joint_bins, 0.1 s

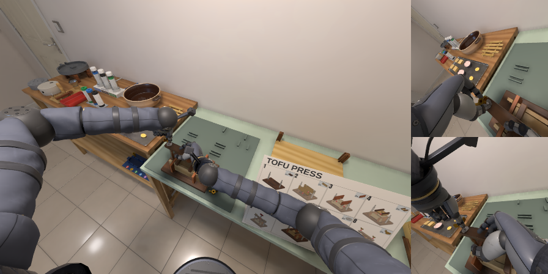R joints 39 11 -73 93 -10 -48 126, 536 162 981, 23 82 -52, 97 -25 3, 17, tips 15 24 124, 15 69 125, 6 43 74, -10 40 67, -22 39 60. L joints 87 39 -104 99 48 -83 107, 589 224 1003, 0 0 -100, -78 -62 0, 5, tips 15 -32 125, 16 -61 126, 7 -44 66, -10 -42 59, -21 -41 53. Torso joints 803. Base. Camera 126 7 1515, 69 7 -72, 10 -99 0

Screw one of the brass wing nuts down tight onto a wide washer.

128 128 128 128 128 128 128 43 128 128 128 128 128 128 128 128 128 128 128 128 128 128 128 128 129 128 128 129 131 124 0 128 128 128 128 128 128 128 128 128 128 128 128 128 128 128 128 128 128 128
